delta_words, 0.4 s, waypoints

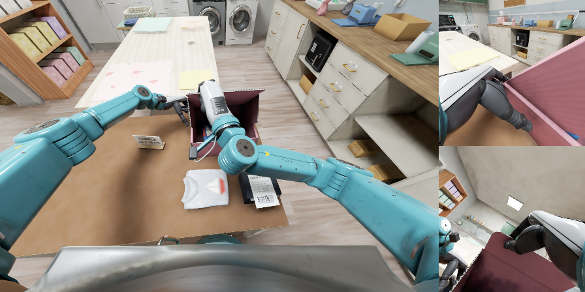R -51 255 364, -36 45 82, -5 -88 46, 0, tips 16 42 124, 17 54 125, 7 45 63. L -126 469 511, 62 76 -19, -30 0 -96, 71, tips 15 12 123, 15 -105 124, 7 -43 74. Base. Head 0 54. Camera 1364, 0 81 58, 100 0 0

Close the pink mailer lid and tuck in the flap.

R right 2 down 17 near 14 tipaway 2t503523489i504477489m500500500 L right 0 open 1t500499500i500498499m500500500 B500500500 E499499
